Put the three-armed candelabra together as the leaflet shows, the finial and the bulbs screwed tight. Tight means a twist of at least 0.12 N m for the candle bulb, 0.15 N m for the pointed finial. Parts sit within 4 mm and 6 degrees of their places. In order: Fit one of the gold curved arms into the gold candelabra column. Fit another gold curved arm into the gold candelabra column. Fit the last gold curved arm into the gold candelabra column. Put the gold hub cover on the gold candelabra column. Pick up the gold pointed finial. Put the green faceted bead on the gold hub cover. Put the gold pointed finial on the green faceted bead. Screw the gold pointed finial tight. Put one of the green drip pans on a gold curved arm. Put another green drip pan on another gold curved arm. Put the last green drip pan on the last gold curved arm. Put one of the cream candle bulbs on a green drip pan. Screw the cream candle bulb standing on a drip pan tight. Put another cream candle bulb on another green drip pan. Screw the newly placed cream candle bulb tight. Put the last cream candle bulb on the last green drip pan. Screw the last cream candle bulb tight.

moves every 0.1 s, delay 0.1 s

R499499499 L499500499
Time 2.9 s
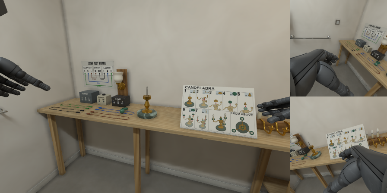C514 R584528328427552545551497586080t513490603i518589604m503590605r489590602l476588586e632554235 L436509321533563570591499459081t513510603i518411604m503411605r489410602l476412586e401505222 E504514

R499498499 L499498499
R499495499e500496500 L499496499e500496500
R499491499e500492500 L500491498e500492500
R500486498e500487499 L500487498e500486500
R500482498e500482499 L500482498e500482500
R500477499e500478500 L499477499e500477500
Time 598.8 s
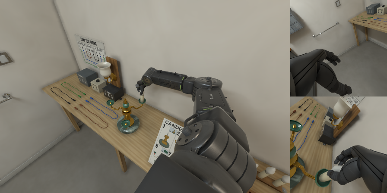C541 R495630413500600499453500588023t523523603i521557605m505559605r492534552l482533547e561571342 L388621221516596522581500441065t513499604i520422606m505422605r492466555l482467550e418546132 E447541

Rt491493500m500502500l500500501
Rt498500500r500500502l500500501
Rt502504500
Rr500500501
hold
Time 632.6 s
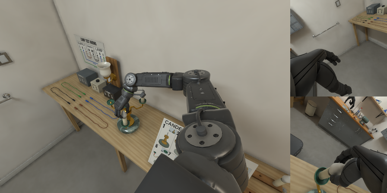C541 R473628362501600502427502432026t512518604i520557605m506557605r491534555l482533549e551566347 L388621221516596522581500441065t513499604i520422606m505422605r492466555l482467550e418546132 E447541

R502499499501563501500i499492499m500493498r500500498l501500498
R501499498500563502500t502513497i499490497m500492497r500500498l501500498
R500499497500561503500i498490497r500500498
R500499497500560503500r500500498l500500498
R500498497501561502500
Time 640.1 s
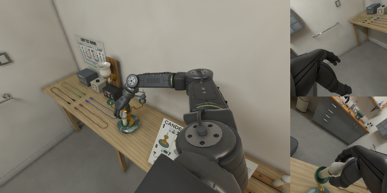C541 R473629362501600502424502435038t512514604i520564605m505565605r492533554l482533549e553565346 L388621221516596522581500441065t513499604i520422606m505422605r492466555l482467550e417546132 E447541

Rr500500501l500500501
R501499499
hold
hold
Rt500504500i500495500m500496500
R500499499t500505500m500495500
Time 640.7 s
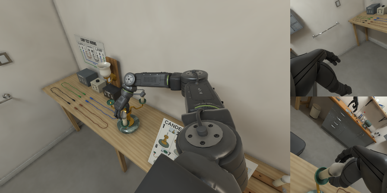C541 R473629362501600501432501427038t512514604i520564605m505565605r492533555l482533550e549566347 L388621221516596522581500441065t513499604i520422606m505422605r492466555l482467550e417546132 E447541

Ri500495500m500495500
Rt500504500i500495500m500495500
R501499499500501500500t500499500i500495500m500495500
R501499499500503500500i500495500m500495500
R501500500500513500500t501501500i500499500m500499500
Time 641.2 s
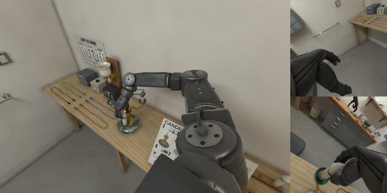C541 R473629362501600501432502427028t512518604i520558606m505558605r492533555l482533550e549566347 L388621221516596522581500441065t513499604i520422606m505422605r492466555l482467550e417546132 E447541

R501500500500527500500t501508499i499497499m500498499r500500499l501500499e517491497
R502500500501544500500t501514498i499494498m500495498r500500498l501500498
R503500500501557500500t502516496i498492497m500493497r500500497
R502499499501562501500t502514497l500500498
R502499498500562502500t502513497i498489497m499492497r500500498l500500498
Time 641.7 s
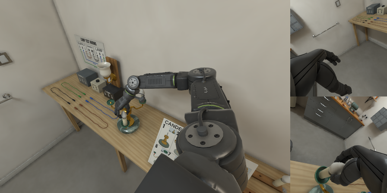C541 R473629362503600502408504460024t512520604i520557605m505556605r492533554l482533549e557563345 L388621221516596522581500441065t513499604i520422606m505422605r492466555l482467550e417546132 E447541

R501498498500560503500r500500498
R501498498500560503500r500500498l501500498
R500498498501562502500r500500498
R500498498502565502500
R500498499503566502500t503513497i499490498r500500498l500500498
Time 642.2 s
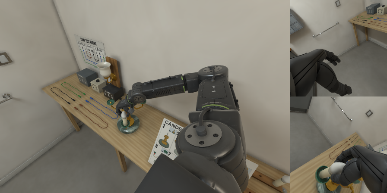C541 R473630362504600499410504543023t511521604i520557605m504556605r492533551l483533546e563560343 L388621221516596522581500441065t513499604i520422606m505422605r492466555l482467550e418546131 E447541

R500497499503562502500e472515509
R500497499502552501500
R500497499502533501500
hold
R500498498501506500500r500501499l500501499
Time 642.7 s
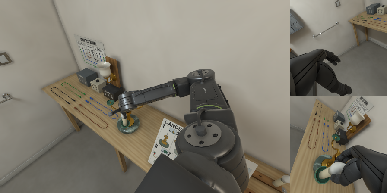C541 R473629362501600499465502594023t511520604i520556606m504556605r492533549l482533544e555565345 L388621221516596522581500441065t513499604i520422606m505422605r492466555l482467550e418546131 E447541

hold
hold
R500498499500495499500t503512497i499492498m500494498
R500498499500486499500t501505499i499497499m500497499
R501498499500470500500t500499500i500501500m500501500
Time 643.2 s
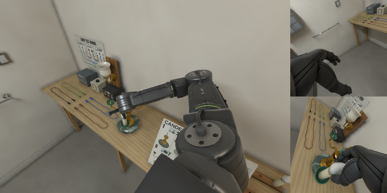C541 R473629362501600499469501595023t511520604i520556606m504556605r492534548l482534543e553566346 L388621221516596522581500441065t513499604i520422606m505422605r492466555l482467550e417546131 E447541

R501498498500455500500i500501500
R501499499500444500500t500499500i500502500m500502500
R501499499500439500500t500498500i500502500m500502500
R501499500500438501500t500495500i500505500m500504500r500500501l500500501
R501498501500439502500t501495500i500506500m501506500r500500502l500498502
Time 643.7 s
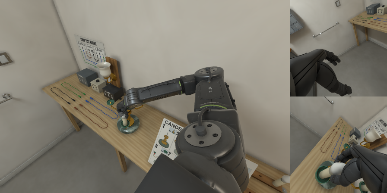C541 R473629362503600499427503569028t511518604i520559606m504559606r492534548l482534543e562561344 L388621221516596522581500441065t513499604i520422606m505422605r492466555l482467550e417546132 E447541

R500498502500440502500t501497500m501506499r500500504l500499504
R499497502500440502500t501499500m501503499
R498497501499439502500l500500502
R498498499498438502500m500499500r500500502l500500501
R499498498498442502500l500500501
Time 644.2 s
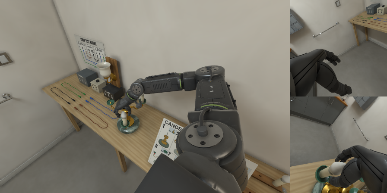C541 R473629362504600502402504482038t512514604i520565606m505565605r492534552l482533547e560561344 L388621221516596522581500441065t513499604i520422606m505422605r492466555l482467550e417547132 E447541

R499498498498448502500l500500501e465511509
R500498498499463501500r500500502l500500501
R500498498499478500500l500500501
Rr499500502l501500502
hold
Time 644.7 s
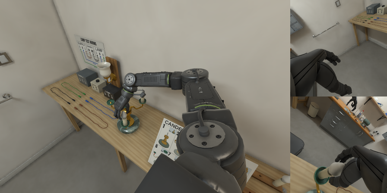C541 R473629362500600502432501427038t512514604i520565606m505564605r492534554l482533549e549565347 L388621221516596522581500441065t513499604i520422606m505422605r492466555l482467550e418546132 E447541

hold
hold
R501500500t501504500i500494499m500496500
R502500500500501500500t501505500
Ri500494500m500496500
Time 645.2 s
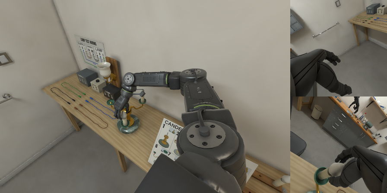C541 R472629362501600501434501425034t512515604i520562605m505563605r491534556l482533550e548565347 L388621221516596522581500441065t513499604i520422606m505422605r492466555l482467550e417546132 E447541

Rt500504500i500496500m500496500
Rt500504500i499496500m500496500
R501500499501503500500t500499500i499500500m500496500
R501500499501514500500t500501500i499499500m500501500
R501500499500527500500t501507498i500496499m500498499r500500499l500500499
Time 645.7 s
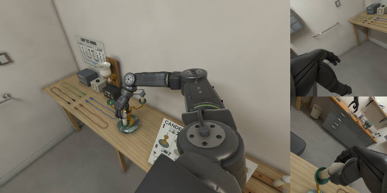C541 R473629362501600501433501426027t512518605i520559605m505558605r491534556l482533550e549565347 L388621221516596522581500441065t513499604i520422606m505422605r492466555l482467550e417546132 E447541

R502500500500545500500t501513497i499493498m500496498r500500497l500500498
R502499500500558500500t502515496i499492498m500494498
R502499499501564501500l501500498
R502498498501563502500i499491498m500494498r500500498l501500498
R501498497501561502500r500500498
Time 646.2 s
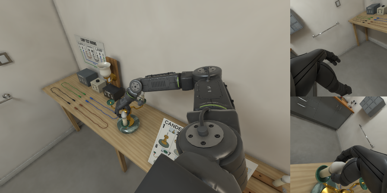C541 R473630363504600502401504485023t512522604i520558605m505558604r491534553l482533548e559561345 L388621221516596522581500441065t513499604i520422606m505422605r492466555l482467550e417546132 E447541

R500498497500560503500r500500498l500500498
R500498497501562503500t502511498r500500498l500500498
R500497498502566503500
R499497498502567502500t504511498m499493498r500501498l500501498e477513508
R499497499503564502500
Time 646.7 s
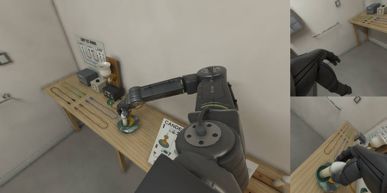C541 R473630361503600498425504566023t511522604i520558605m505558604r492533550l482533545e563560343 L388621221516596522581500441065t513499604i520422606m505422605r492466555l482467550e417546131 E447541

R499497499502554501500
R499497499502536500500r500501498l500501499
hold
hold
R500497499501502500500
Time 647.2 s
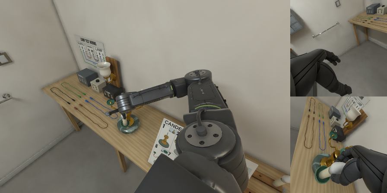C541 R473630362501600499473502596023t512521604i520557605m504557605r492535547l482535543e553566346 L388621221516596522581500441065t513499604i520422606m505422605r492466555l482467550e418546131 E447541

hold
Ri499492498m501495498r500501500
R500498499501496500500t502505499i499497499m500498499
R500498499500490500500t500499500i500501500m499500500r500499500
R501498499500475500500m499501500r500499500
R501498499500459500500t500499500i500502500m500502500
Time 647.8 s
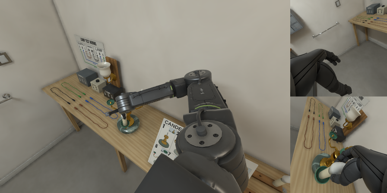C541 R473630362501600499470501595025t512520604i520558605m504558605r492535547l482535543e553566346 L388621221516596522581500441065t513499604i520422606m505422605r492466555l482467550e417546131 E447541

R501499499500447500500t500499500i500502500m500502500
R502499499500441500500t500497500i500504500m500504500
R502499500500439501500t500495500i500505500m501505500r500499503l500500501
R501498501500440501500l500498505
R501498502500442502500t501497500i500502500r500501505l500499503
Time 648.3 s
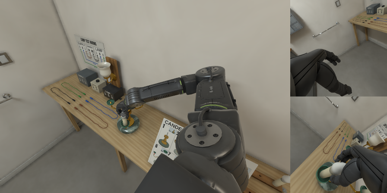C541 R473630361504600499417503555033t512517604i520563605m504562605r492534548l482535543e562560344 L388621221516596522581500441065t513499604i520422606m505422605r492466555l482467550e417546132 E447541

R500498502500442502500r500500505
R499498502499441502500l501499502
R499498501499439502500l501499503
R498497499498440502500r500500502e469510510
R499498498498445502500r500500501
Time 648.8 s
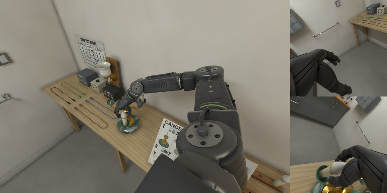C541 R473630362503600502403504476038t513514604i520565605m505565605r492534554l482533548e559561345 L388621221516596522581500441065t513499604i520422606m505422605r492466555l482467550e417546132 E447541

R499497498499456502500l500500501
R500498499499473501500
hold
R501499499
hold
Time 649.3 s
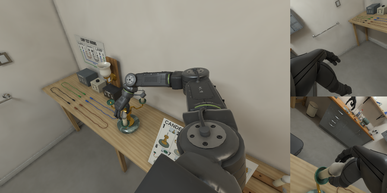C541 R473629362500600501430501429038t513514604i520565605m505565605r492534555l482532550e550564347 L388621221516596522581500441065t513499604i520422606m505422605r492466555l482467550e418546132 E447541

hold
Rt500502500i500498500m500498500
Rt500505500i500495500m500495500
Ri500495500
Rt500505500i500495500m500495500
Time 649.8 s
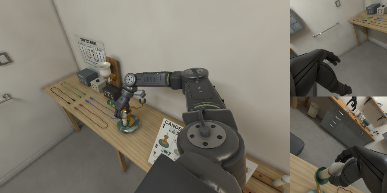C541 R473629362500600501430501428032t513516604i520562605m505562605r492534555l482532550e549564347 L388621221516596522581500441065t513499604i520422606m505422605r492466555l482467550e417546132 E447541

R501499499500501500500t500504500i500495500m500495500
R501499499500503500500t500501500i500495500
R501499499500513500500i500499500m501500500
R501500499501527500500t501507499i499497499m500498499r500500499
R502500500501544500500t501513497i499495498m500496498r500500497l500500498
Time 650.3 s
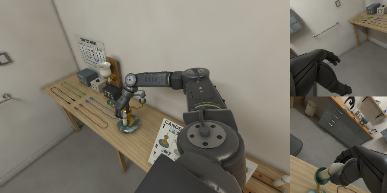C541 R473629362501600501425501434027t512518605i520558606m506558605r492534555l482532550e550564347 L388621221516596522581500441065t513499604i520422606m505422605r492466555l482467550e418546132 E447541

R502500499501557500500t502516496i499493498m499493498l501500498
R502499499500562501500i499492498
R501498498500562502500i499491498m500493498r500500498l501501498
R500498498500560502500r500500498
R500498498500560502500r500500498l500500498
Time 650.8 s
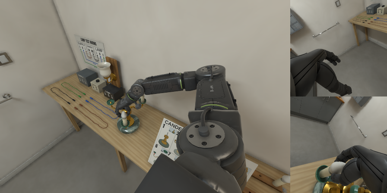C541 R473630362504600501400504505023t512522604i521558605m505557605r492534552l483533547e561560344 L388621221516596522581500441065t513499604i520422606m505422605r492466555l482467550e417546132 E447541

R500498498501562502500t503513497i498491498r500500498l500500498
R500497499502566502500
R499497499503566502500t504513497r500500498l500500498e476513508
R499497499503562502500
R499497499503551501500
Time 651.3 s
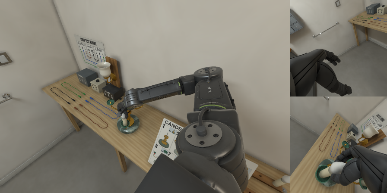C541 R473630362502600498440503580023t512522604i520558605m505557605r492534549l482533544e560562344 L388621221516596522581500441065t513499604i520422606m505422605r492466555l482467550e417546131 E447541

R500497499502533500500t504513497r499501499l500501499
hold
hold
R500497499501502500500
Rr500501499l500501499
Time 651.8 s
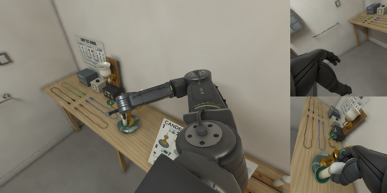C541 R473630362501600499473502596024t512521604i520558605m505557605r491535548l482534543e553566346 L388621221516596522581500441065t513499604i520422606m505422605r492466555l482467550e418547131 E447541

hold
R500498499t503512497i499493498m500494498l500501500
R500498499500494500500t501505499i500497499m500498499l500500501
R500498499500487500500t500499500i500501500m500501500r500499501
R500498499500469500500t500499500l500499500
R501498499500450500500t500499500i500502500m500502500
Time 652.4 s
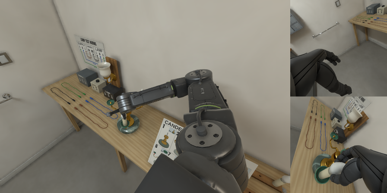C541 R473630362501600499468501595026t512520604i520558605m505558605r491535547l481535543e553565346 L388621221516596522581500441065t513499604i520422606m505422605r492466555l482467550e417547132 E447541

R501499499500438500500t500499500i500502500m500502500
R502499499500433500500t500496500i500505500m500505500l501500500
R502499501500434501500t500495500i500505500m500506500r500500503l500500501
R501498502500437502500t500496500m500504500l501499504
R500498503500439502500
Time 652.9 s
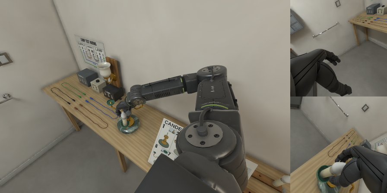C541 R473630361505600500407504536036t512515604i520564605m505564606r492534549l482534544e562560343 L388621221516596522581500441065t513499604i520422606m505422605r492466555l482467550e417547132 E447541

R499498503499437502500r500500504
R498498500499434502500e472510510
R498497499498435503500r500500504l500500501
R498496498498441503500r500500502l500500501
R499497498498458502500l500500501
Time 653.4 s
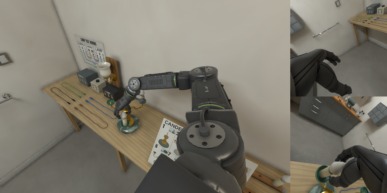C541 R473630363502600502413503451038t512514604i520565605m505565606r492534555l482533547e556562346 L388621221516596522581500441065t513499604i520422606m505422605r492466555l482467550e417547132 E447541

Rl500500501
R501499498499490500500l500500501
Rl500500501
Rl500500501
hold
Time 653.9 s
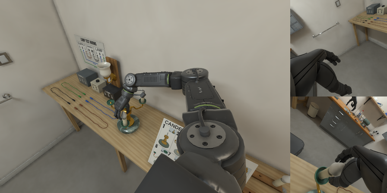C541 R473629362500600501430501429039t512514604i520565605m505565606r492534555l482533549e549564347 L388621221516596522581500441065t513499604i520422606m505422605r492466555l482467550e418546132 E447541

Rt500505500i500495500m500494500l501500501
hold
R501499499500501500500t500505500i500495500m500494500
Rt500504500i500495500m500494500
Rt500504500i500495500m500494500
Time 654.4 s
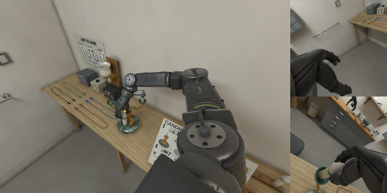C541 R473629362501600501430501429029t512518604i520560605m505559606r492534555l482533550e549564347 L388621221516596522581500441065t513499604i520422606m505422605r492466555l482467550e418546132 E447541

Rt500499500i500497500m500499500
R501500499501501500500t501508498i499496499m500496498
Rt502518495i498493498m500492496r500500498l500500498
R501500499500507500500t503525492i498489497m500488495
R501499499500518500500r500500497
R501499499500534500500i499488496m499488495l501500498
